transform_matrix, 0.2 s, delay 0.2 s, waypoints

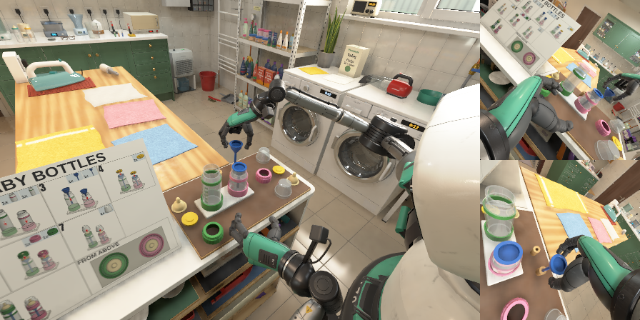R 580 -272 996, 1 1 -100, 86 51 1, 55, tips 15 12 124, 24 82 125, 6 82 125, -10 40 66, -22 39 60. L 365 -85 958, 60 -73 -34, -77 -63 0, 70, tips 15 -4 125, 24 -89 126, 6 -90 126, -10 -40 66, -21 -39 60. Base. Camera 198 234 1420, 46 -64 -61, -78 -62 6
right matrix: -0.509 0.861 0.010 0.580 0.861 0.509 0.006 -0.272 0.000 0.012 -1.000 0.996; gripper: 0.055; thumb: 0.015 0.012 0.124; index: 0.024 0.082 0.125; middle: 0.006 0.082 0.125; ring: -0.010 0.040 0.066; little: -0.022 0.039 0.060
left matrix: 0.210 -0.775 0.596 0.365 -0.263 -0.632 -0.729 -0.085 0.942 -0.004 -0.337 0.958; gripper: 0.070; thumb: 0.015 -0.004 0.125; index: 0.024 -0.089 0.126; middle: 0.006 -0.090 0.126; ring: -0.010 -0.040 0.066; little: -0.021 -0.039 0.060
base: 0.000 0.000 0.000

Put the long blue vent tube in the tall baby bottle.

right matrix: -0.500 0.866 0.003 0.581 0.866 0.500 0.009 -0.271 0.006 0.007 -1.000 0.997; gripper: 0.040; thumb: 0.015 0.019 0.124; index: 0.024 0.073 0.125; middle: 0.006 0.073 0.125; little: -0.021 0.039 0.060
left matrix: 0.210 -0.777 0.593 0.364 -0.266 -0.629 -0.730 -0.085 0.941 -0.004 -0.338 0.958; little: -0.021 -0.040 0.059
base: 0.000 0.000 0.001
